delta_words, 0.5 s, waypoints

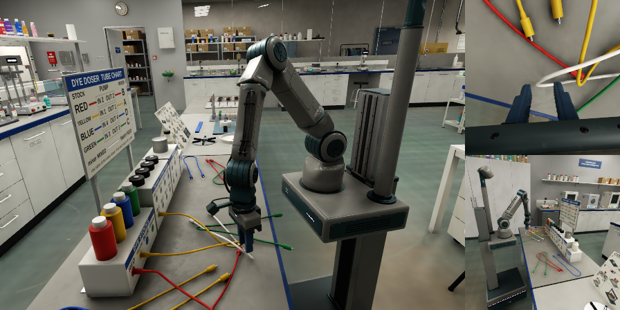R 23 516 644, 4 100 2, -42 0 91, 30. Base. Camera 599, -1 35 94, 100 3 0

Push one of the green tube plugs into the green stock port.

R right 40 down 5 away 15 tipnear 1 ccw 38 tipleft 1 B500500500
